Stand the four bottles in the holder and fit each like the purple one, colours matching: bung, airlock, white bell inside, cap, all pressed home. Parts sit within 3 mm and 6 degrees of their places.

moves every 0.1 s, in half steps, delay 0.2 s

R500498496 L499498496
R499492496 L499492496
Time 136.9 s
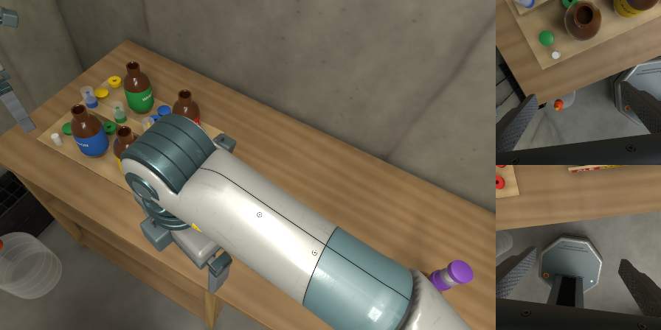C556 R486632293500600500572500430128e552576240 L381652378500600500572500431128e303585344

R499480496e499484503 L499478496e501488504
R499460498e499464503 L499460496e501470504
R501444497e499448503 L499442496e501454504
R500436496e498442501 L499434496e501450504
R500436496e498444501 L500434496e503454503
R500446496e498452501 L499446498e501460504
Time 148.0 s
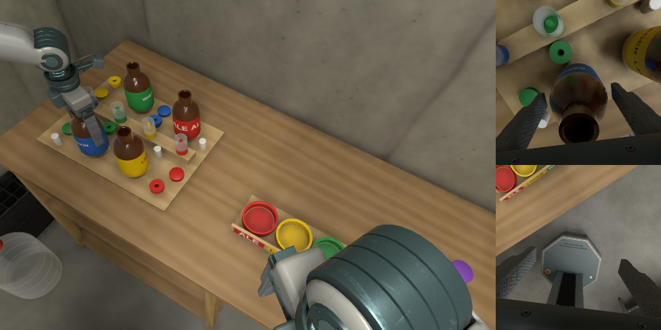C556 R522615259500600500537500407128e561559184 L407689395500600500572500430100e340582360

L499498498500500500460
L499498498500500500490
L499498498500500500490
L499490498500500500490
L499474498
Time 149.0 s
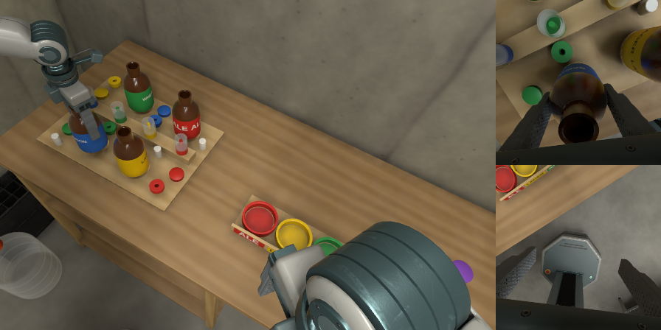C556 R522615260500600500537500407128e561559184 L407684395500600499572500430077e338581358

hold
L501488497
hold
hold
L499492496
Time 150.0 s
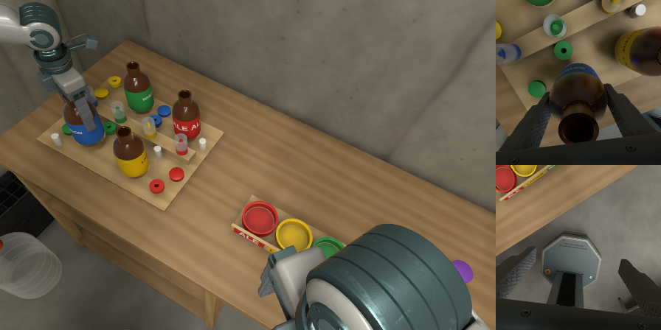C556 R522615259500600500537500407128e561559184 L407675395500600499572500430077e336579356

L546374470500506500500e516494515
L556374466500506500500e524492523
L570386459500506500500e540498538
L586402450500506500500e556502552
L600426443500508500500e576508565
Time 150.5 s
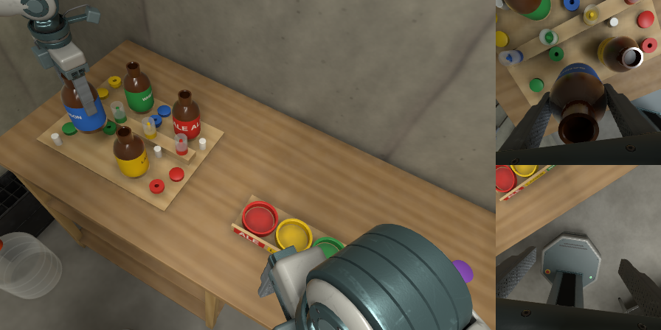C556 R522615259500600500537500407128e561559184 L415653390500600500570500428077e337578357

L611450437500510500500
L618472432499510498500
L621486431499510498500
L621498429499510498500
L619504429500510500500
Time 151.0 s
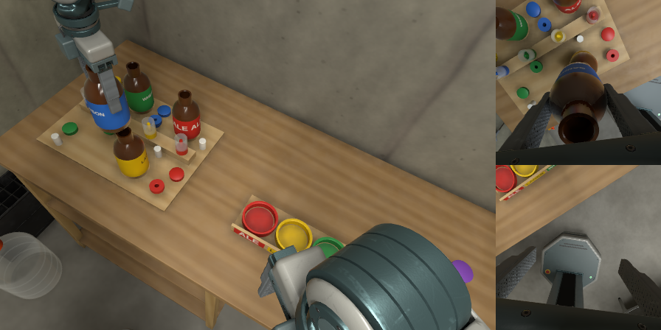C556 R522615259500600500537500407128e561559184 L437639379499600500566501424077e353579370

L619508429500510500500
L619510429499510498500
L619514429499512498500e649524544
L619516429499512498500e651522533
L619518429500510500500e655518525
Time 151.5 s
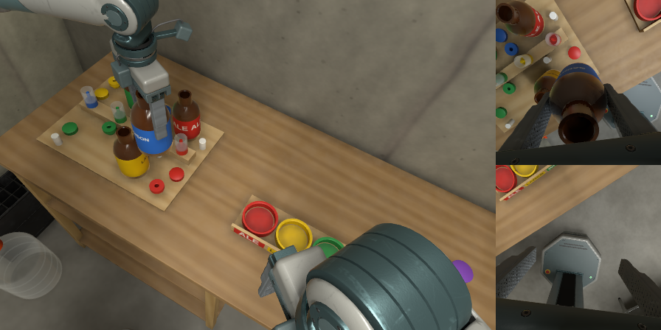C556 R522615259500600500537500407128e561559184 L463641365499600500560500420077e381584384

L618518432502510499500e652526513
R499498496 L618518432501510497500e651524503
L617518430499510498500
L617522430499510498500
L618520432500510500500
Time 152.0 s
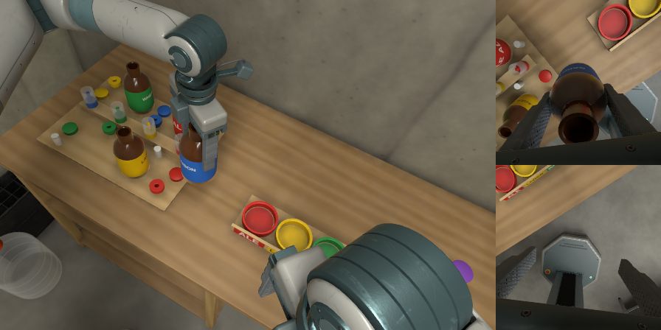C556 R522615259500600500537500407128e561558184 L489646351500600500553500415077e414589389

L618520432502510499500
L617520430500510500500
L617520430501510497500
L618520432499510498500
L618520432501510497500e619512442
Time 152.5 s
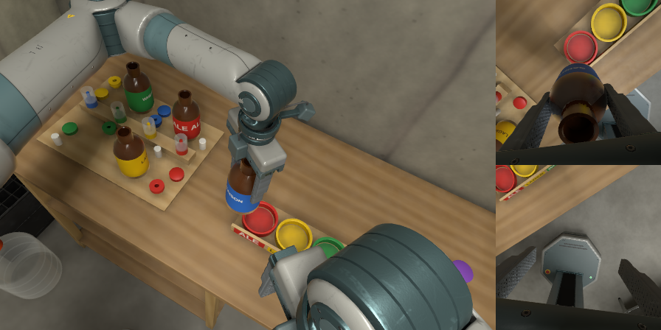C556 R522615259500600500537500407128e560559184 L515652337499600500547501412077e446594384

L618518432499510498500
L618518432501510497500
L618518434499510498500
L618520434501510497500
L618520434501510497500
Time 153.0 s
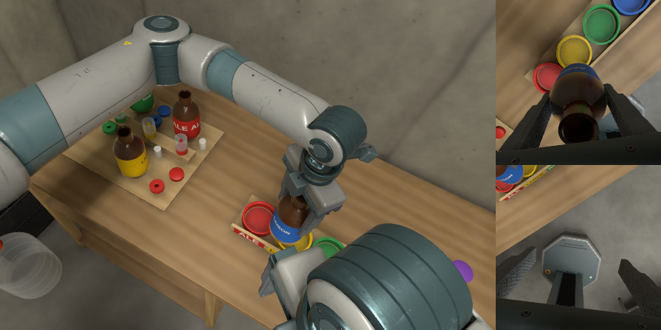C556 R522615259500600500537500407128e560558185 L541658323499600500540500408077e472598371

L618520432501510497500
L618520434501510497500
L616526435499510498500e594506385
L611530439501510497500e586504382
L595538447501508497500e572506390
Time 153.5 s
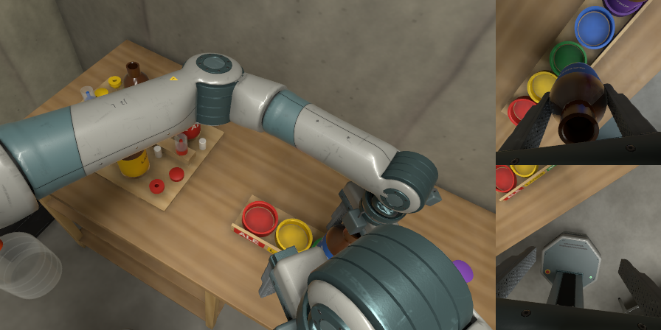C556 R523615259500600500537500407128e560558185 L566664308499600500533500406077e493601352

L576540458501508497500
L548540475
L524534489
L506520500
hold
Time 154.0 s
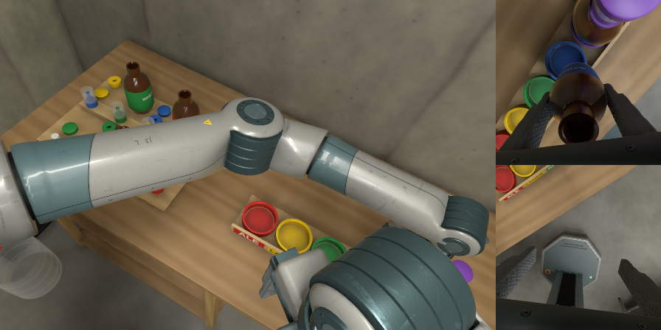C556 R523615259500600500537500407128e560558185 L586673297499600500527500404077e508603330

hold
hold
hold
hold
hold
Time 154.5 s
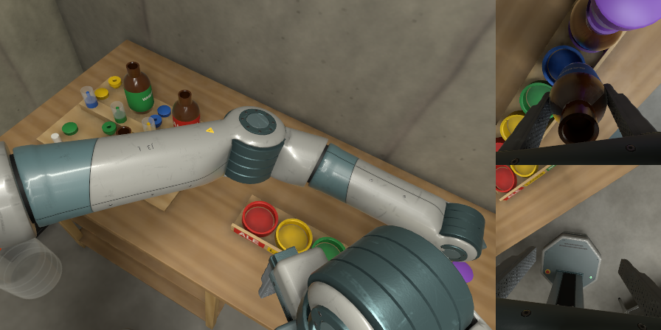C556 R522615259500600500537500407128e560558185 L588677297500600500527500404077e508605329

L496492501
L494492502
hold
hold
hold
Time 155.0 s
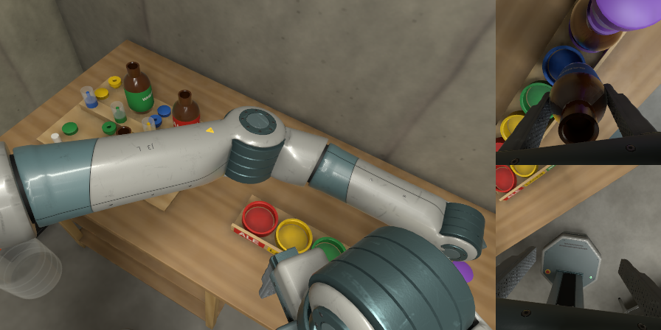C556 R523615259500600500537500407128e560558185 L588677297500600500527500404077e508605329

L504482511
L513474523
L521480539
L523498545
L518516536
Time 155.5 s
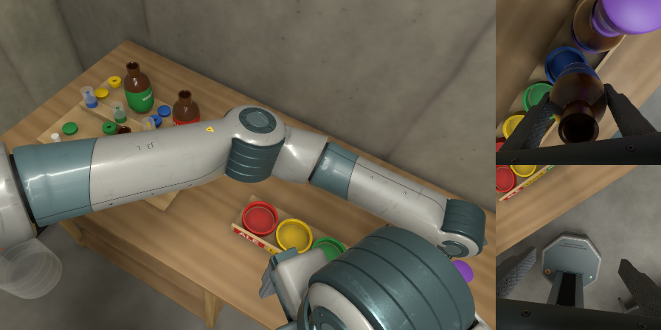C556 R523615259500600500537500407128e560558185 L588675299500600500527500404077e508604329

L510522520
L502514506
hold
hold
hold
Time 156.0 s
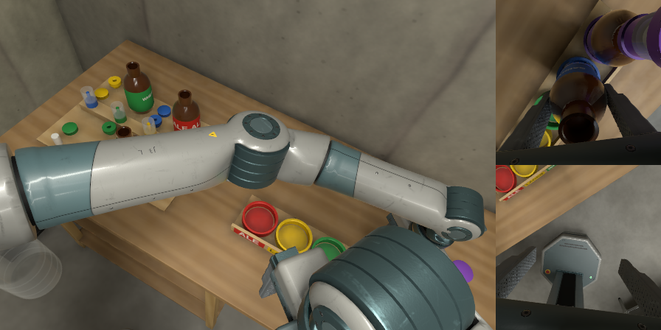C556 R523615259500600500537500407128e560558185 L592679306500600500527500404077e509605326

hold
hold
L497496499
L497498499
L497502499
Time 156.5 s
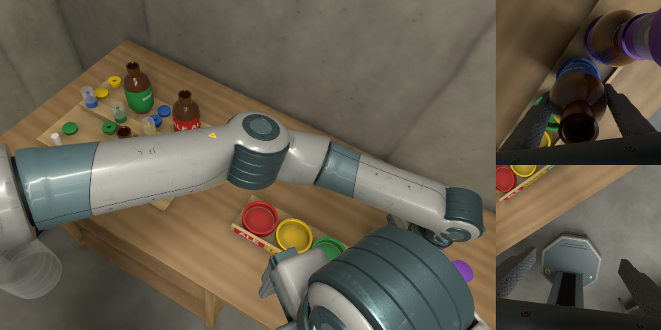C556 R523615259500600500537500407128e560558185 L592679306500600500527500404077e509605326

L497504499
L496506500
L496508500
L496508500
L497508499
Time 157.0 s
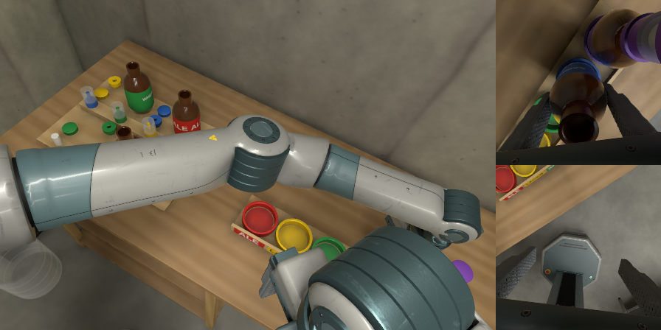C556 R523615259500600500537500407128e560558185 L593681306500600500527500404077e509606326

L497506497
L496506500
L496506500
L496506500
L497506499
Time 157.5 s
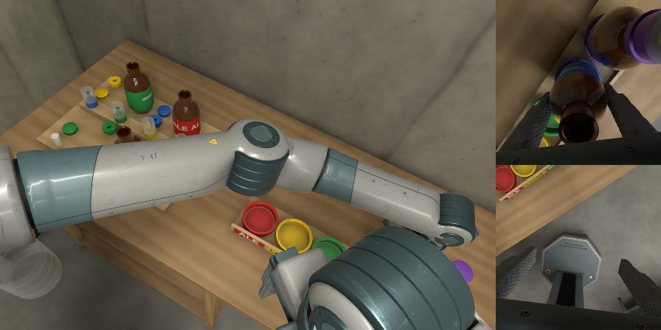C556 R523615259500600500537500407128e560558185 L593684306500600500527500404077e509607325

L497506499
L496506500
L496506500
L496508500
L496508500
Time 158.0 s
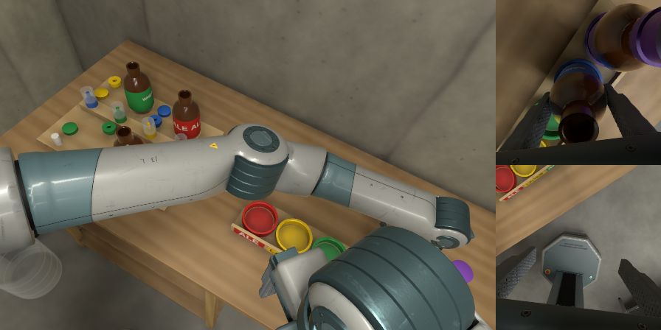C556 R523615259500600500537500407128e560558185 L593687306500600500527500404077e509609324

L496514500
L497494499
hold
hold
hold
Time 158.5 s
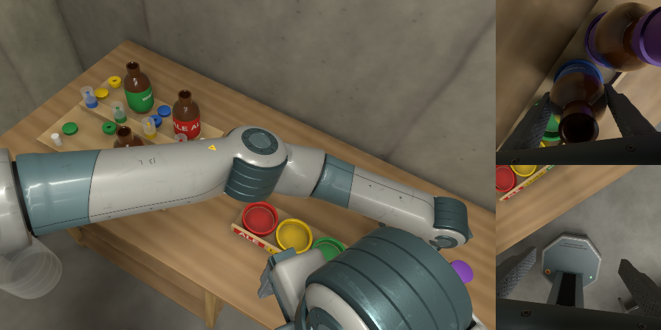C556 R522615259500600500537500407128e560558185 L593688306500600500527500404077e509610323

hold
hold
L497498497500500500523
hold
hold
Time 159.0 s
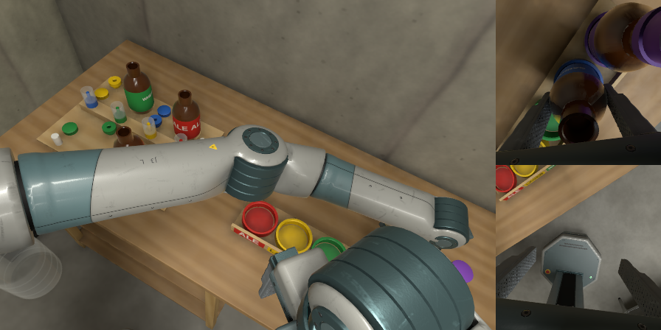C556 R522615259500600500537500407128e560558185 L593688306500600500527500404077e509610324

hold
hold
L496498500
hold
hold
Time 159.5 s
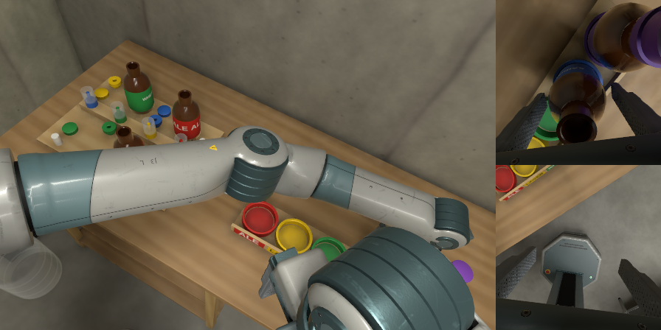C556 R522615259500600500537500407128e560558185 L593688306500600500527500404100e509610323

hold
hold
L496472500
L497444499
L497404499
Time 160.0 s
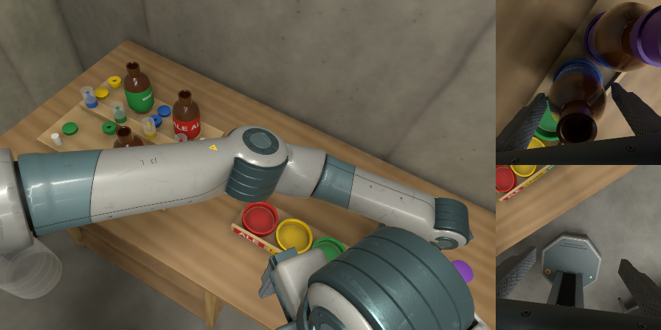C556 R522615259500600500537500407128e560558185 L593688306500600500527500404100e509610323

L496380500
L494366500e507430512
L491362504e505424513
L480364514
L465370526
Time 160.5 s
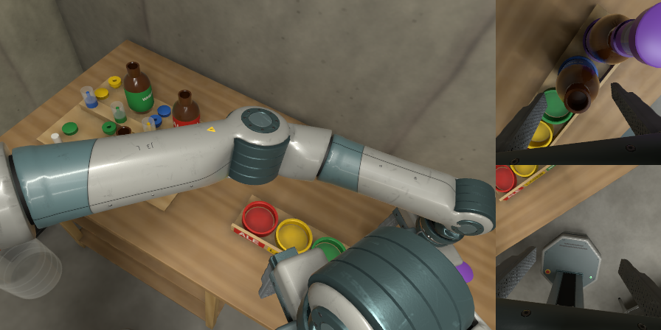C556 R522615259500600500537500407128e560558185 L592669306500600500527500404100e509601328

L443388543
L426408560
L410438573
L399462583e427494600
L394484587e415502603
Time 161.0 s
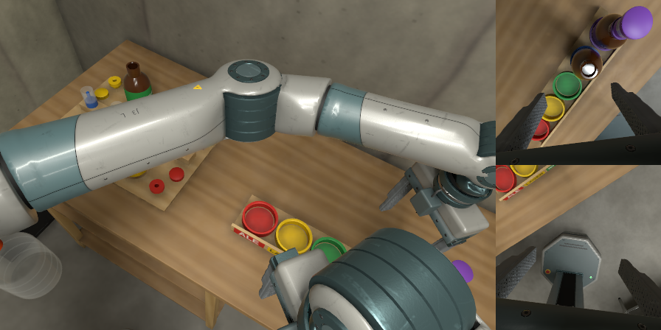C556 R523615259500600500537500407128e560558185 L585643312500600500527500404100e504588340

L390496589
L390506587
L390506589
L391506586
L392506588
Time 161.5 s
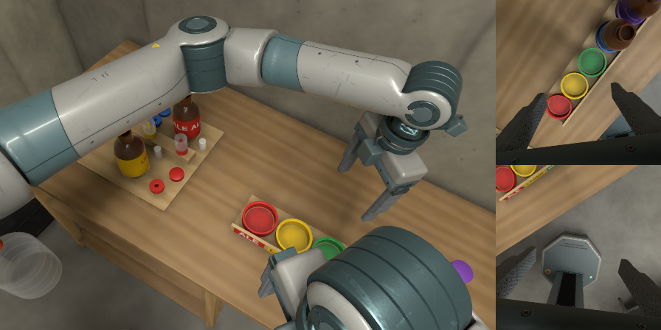C556 R522615259500600500537500407128e560558185 L563639330501600500527500404100e485588362

L391504586e393502566
L391504586
L393504585
L393502585
L393504585
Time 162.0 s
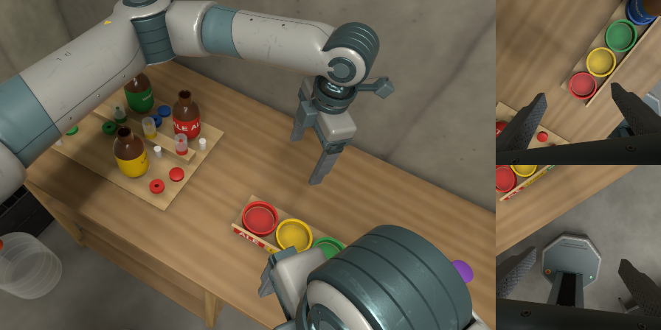C556 R522615259500600500537500407128e560559185 L540640350501600500527500404100e461590378

L393504585
L393504585e388494527
L393502585
L393502585
L393504585
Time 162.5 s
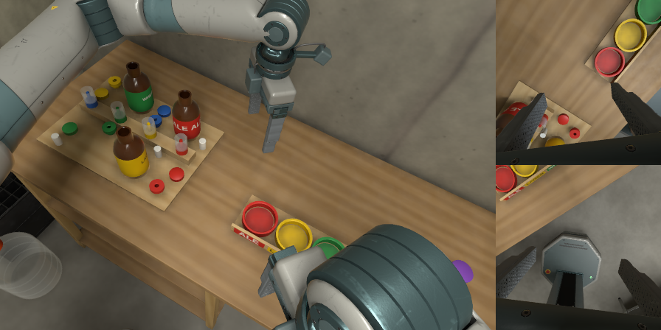C556 R522615259500600500537500407128e560559184 L517642369500600500527500404100e435590387

L394504587
L394502587
L393504585
L393502585
L393502585
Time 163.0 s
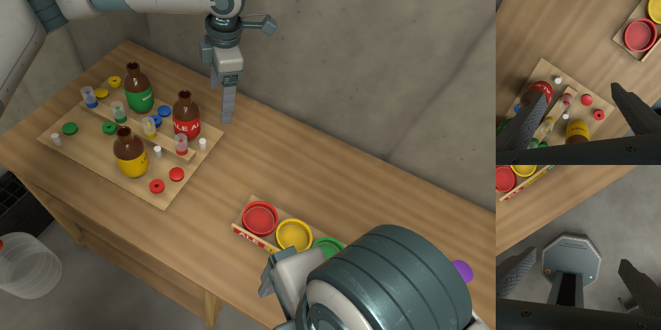C556 R522615259500600500537500407128e561559184 L494643388500600500527499404100e410589389

L393502585
L393502585
L393504585
L393504585
L394504587
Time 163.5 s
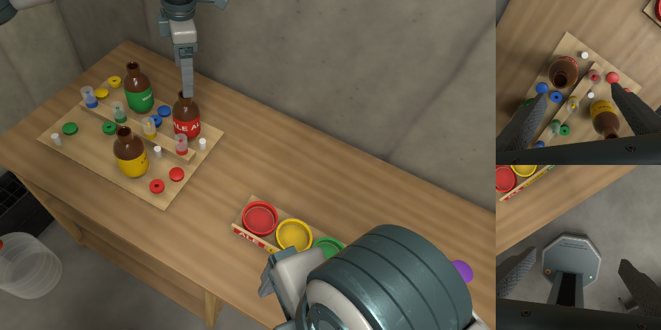C556 R522615259500600500537500407128e561559184 L472644407500600499527499404100e389586386

L394506587
L395510585
L396522582
L401534578
L421550562
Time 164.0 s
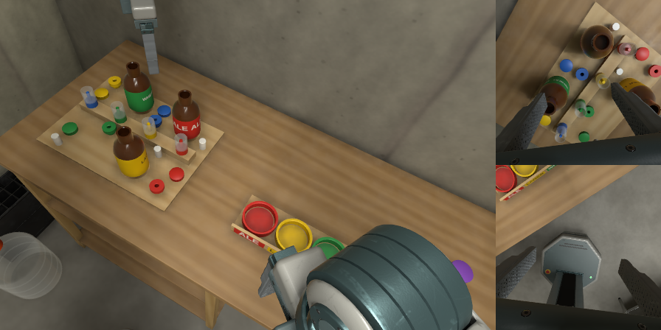C556 R522615259500600500537500407128e561559184 L449646426500600499527499404100e375583382

L444560545
L470558522
L486548509
L496528500
hold
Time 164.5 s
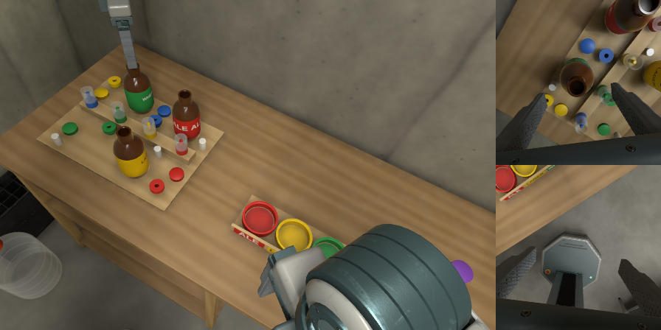C556 R522615259500600500537500407128e561559184 L433657439500600499527499404100e371582380

hold
hold
hold
hold
L501496497
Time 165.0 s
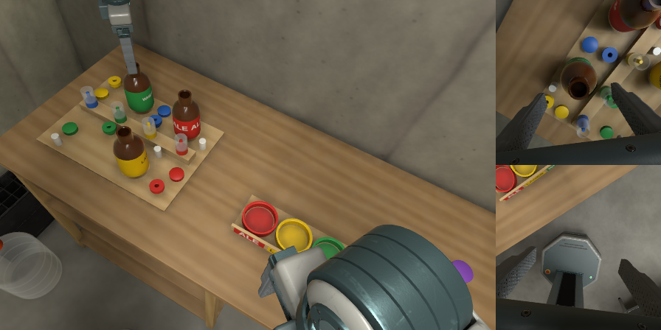C556 R522615259500600500537500407128e561559184 L433661439500600500527500404100e371582380

L502496495
hold
hold
hold
hold
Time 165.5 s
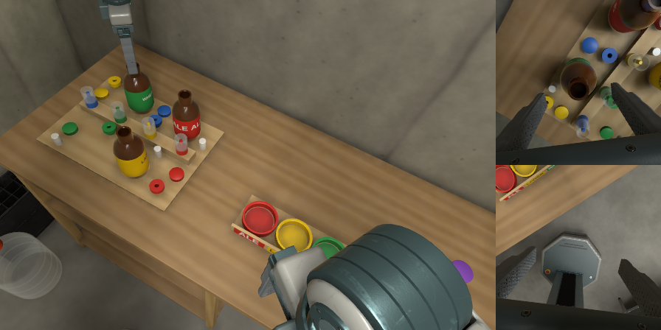C556 R522615259500600500537500407128e561559184 L433661439500600500527500404100e371582381

L497512497
L495528498
L495550498
L497566499
L499582496
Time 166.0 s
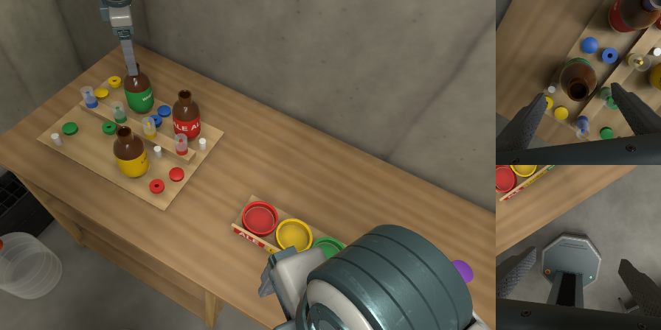C556 R522615259500600500537500407128e561559184 L433663439500600500527500404100e371582381

L499586498
L499584496
L499574496
L499558496
L499544496
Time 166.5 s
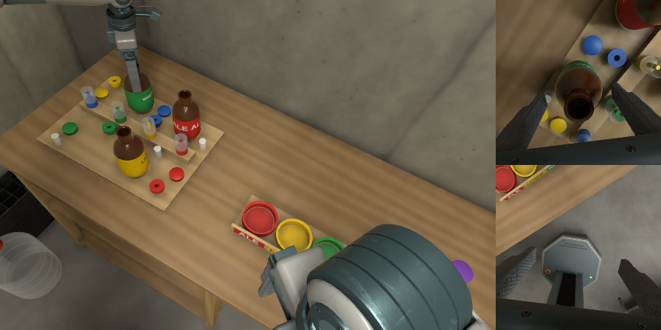C556 R522615259500600500537500407128e561559184 L433680439500600500527500404100e375585382

L499526498
L499514498
hold
hold
hold
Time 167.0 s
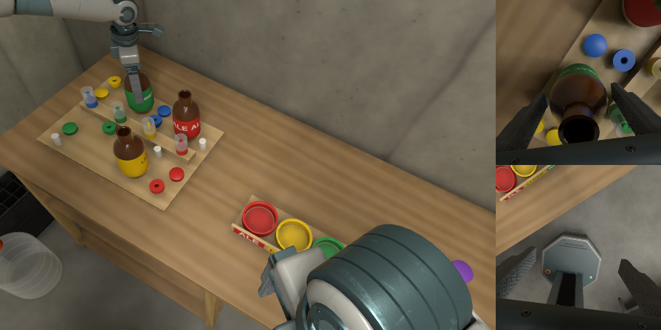C556 R522615259500600500537500407128e561559184 L433689439500600500527500404100e378587383

L499496496500500500460
L499496496500500500460
L499496498500500500460
L499496498502500499490
L499488498502500499490
